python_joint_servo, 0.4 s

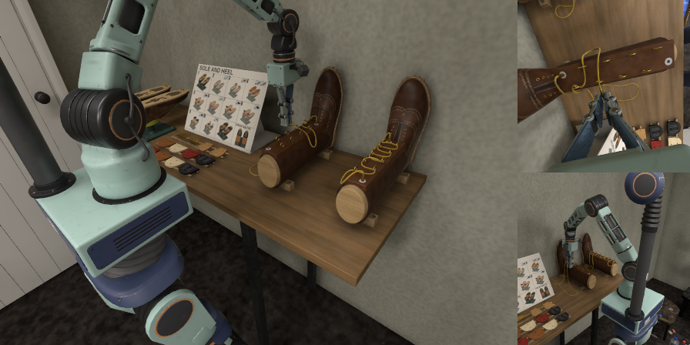R joints -18 35 -28 97 20 53 71, 546 -22 167, 1 0 -100, -100 -3 -1, 6. Torso joints 438. Base. Camera -147 -558 534, 60 59 -54, 66 -75 -8
arm.servo_j([-0.319, 0.611, -0.492, 1.689, 0.350, 0.922, 1.232])
arm.gripper.move(0.006)
torso.move(0.438)
base.move(0.000, 0.000, 0.000)

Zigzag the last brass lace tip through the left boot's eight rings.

arm.servo_j([-0.394, 0.458, -0.394, 1.738, 0.206, 0.984, 0.933])
arm.gripper.move(0.000)
